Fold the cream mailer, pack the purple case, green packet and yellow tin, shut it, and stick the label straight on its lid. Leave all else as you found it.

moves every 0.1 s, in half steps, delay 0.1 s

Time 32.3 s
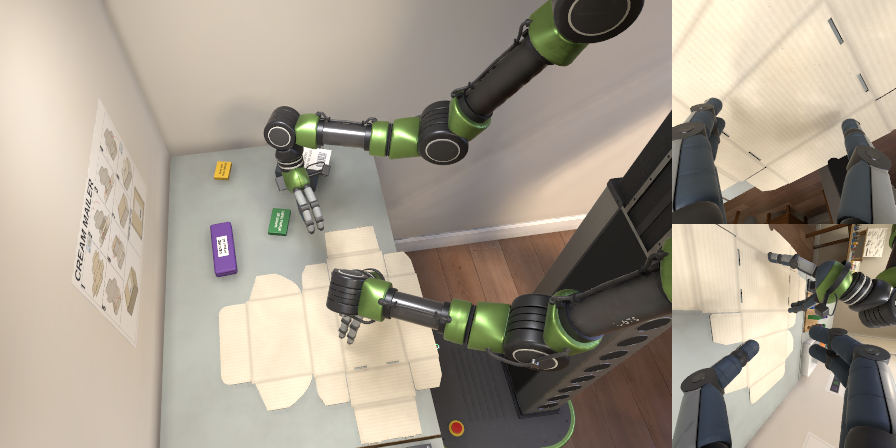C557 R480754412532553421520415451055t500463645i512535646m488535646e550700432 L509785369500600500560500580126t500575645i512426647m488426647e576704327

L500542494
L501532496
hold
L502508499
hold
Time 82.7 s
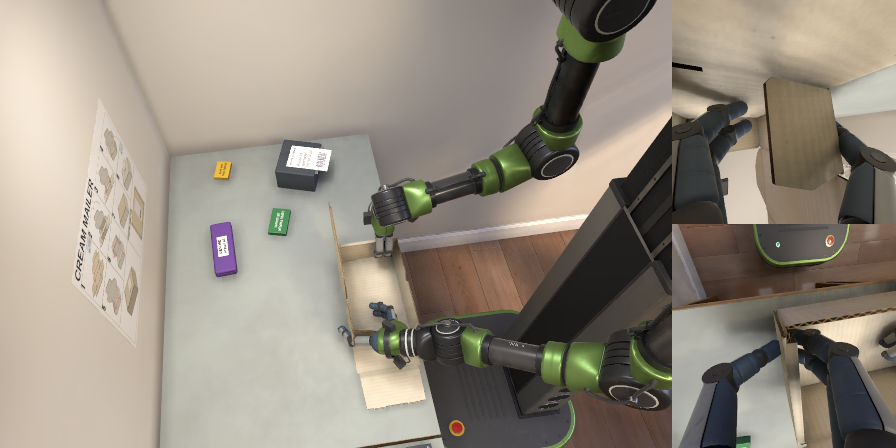C557 R521787416500599484512484402002t500490640i512509645m488510645e603709428 L507788368446556562419485443079t500551646i512453645m488457647e613709312

hold
R501528494
R501524494 L502518490
R501518494 L502514490
R501514494 L502512492
R500512500 L503510497
R499512514 L501510511
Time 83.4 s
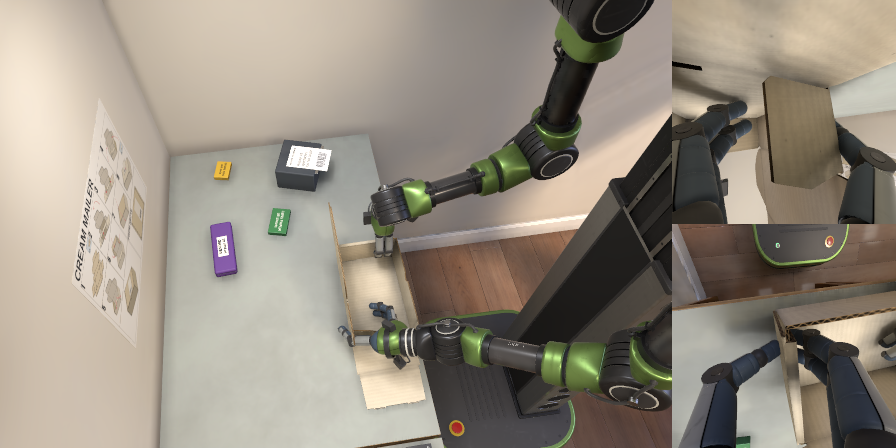C557 R521786416501599484512484402002t500490640i512509645m488510645e603709428 L507788368446557562419485443079t500550646i512453645m488457647e614709311

R497512530500500498500 L498510526
R493512544 L494510540
R493512552 L492510549
R494512556 L491510553
R496512555 L491510551
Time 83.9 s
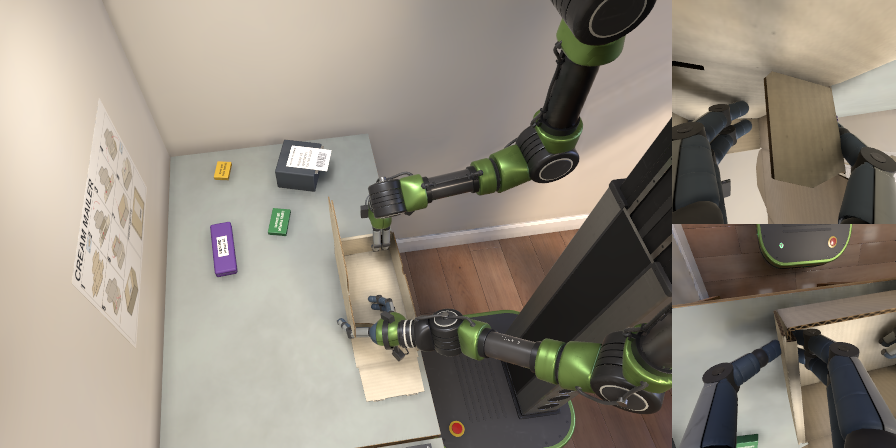C557 R519786422501599484512484402002t500491640i512510645m488511645e603709427 L506788374445557561419484443078t500551645i512454645m488457647e610709312

R498512549 L493510546
R501512537 L496514534
R502512523 L497520520
R503512513 L499524510
hold
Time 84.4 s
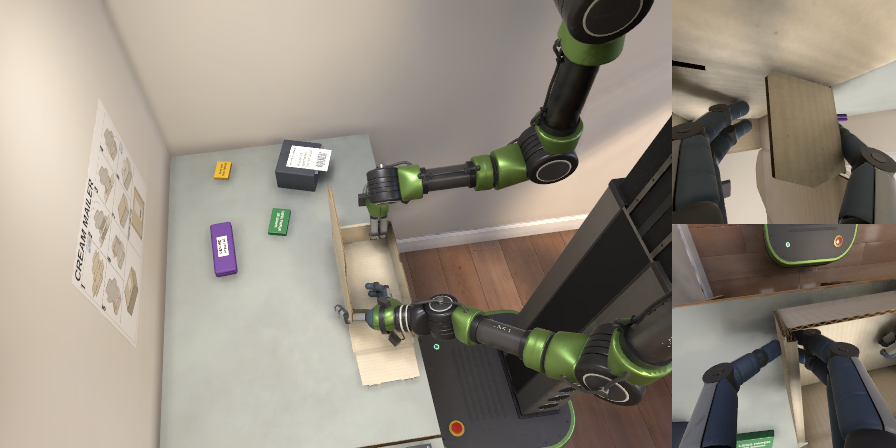C557 R519786429501599484512484402002t500491640i512510645m488511645e603709426 L505788381446557562419484444079t500552645i512455645m488457647e606710315

L500524502
L500524502
hold
hold
R497502503500500500500
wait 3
